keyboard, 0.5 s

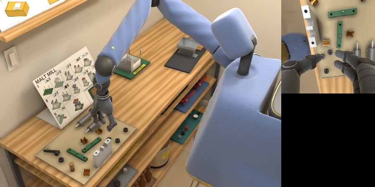R -164 1149 1184, 0 100 0, -72 0 69, 32, tips 0 -28 176, 15 27 178, -15 27 178. Base. Camera 1297, 0 63 78, 100 -1 0

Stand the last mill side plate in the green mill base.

> a9 f9 s90 q10 x1
